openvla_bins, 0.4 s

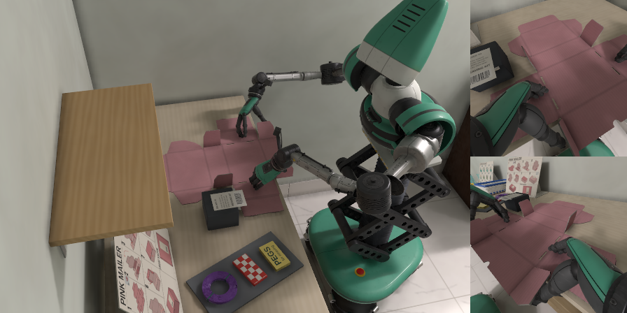R 83 -112 1991, 33 94 14, -86 35 -38, 96, tips 15 -13 123, 21 102 125, 4 106 125, -10 108 121, -28 104 102. L 127 69 1766, 26 32 91, 94 -30 -17, 96, tips 15 12 123, 22 -106 124, 4 -106 125, -13 -107 121, -28 -104 102. Base. Camera 1285, 0 -74 -67

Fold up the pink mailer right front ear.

125 131 114 160 177 136 255 128 129 128 128 128 128 128 128 128 127 127 128 128 128 128 128 128 128 128 128 128 255 128 128 128 128 128 128 128 128 128 128 128 128 128 128 128 128 128 128
